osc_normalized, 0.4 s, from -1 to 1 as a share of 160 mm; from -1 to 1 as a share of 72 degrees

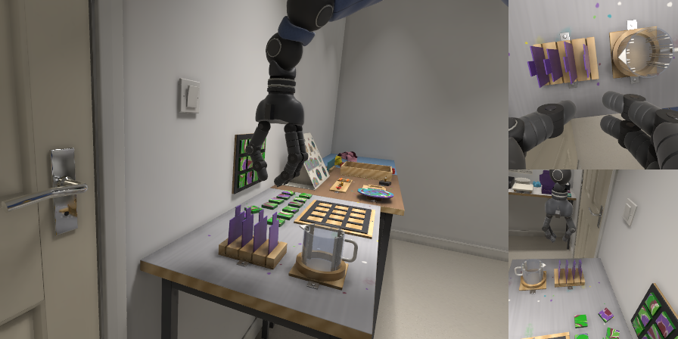R 672 43 228, 0 0 -100, -97 -25 0, 28, tips 0 -31 177, 15 20 178, -15 20 178. Camera 213 521 359, 73 -66 -18, -66 -75 6

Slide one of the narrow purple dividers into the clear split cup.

[0.024, -0.224, -0.113, 0.004, 0.000, 0.122, 0.82, 0.000, 0.034, 0.000, 0.000, -0.014, 0.000, 0.000, -0.014, 0.000]
